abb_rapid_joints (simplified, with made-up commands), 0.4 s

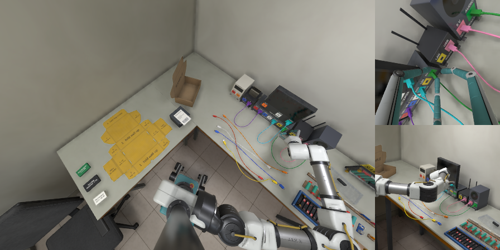R joints 112 79 -106 97 -122 49 49, 707 -520 76, 71 -22 -67, -64 21 -74, 27, tips 0 -26 201, 15 9 199, -13 7 198. Torso joints 232. Base. Camera 163 14 929, 34 16 -93, 42 -91 -1
MoveAbsJ [112.1,79.1,-106.3,96.5,-122.0,49.4,48.6], v10, fine, tool0;
g_MoveTo 26.6;
Set_thumb [0.0,-26.4,200.9];
Set_index [15.1,8.8,199.2];
Set_middle [-13.5,7.2,198.4];
Set_torso [231.9];
Set_base [0.0,0.0,0.0];

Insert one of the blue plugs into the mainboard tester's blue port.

MoveAbsJ [115.4,87.0,-101.9,102.0,-117.5,62.2,49.4], v200, fine, tool0;
g_MoveTo 25.6;
Set_thumb [0.0,-19.5,199.7];
Set_index [16.5,9.7,199.6];
Set_middle [-15.9,9.3,199.3];
Set_base [-0.1,-0.1,0.0];
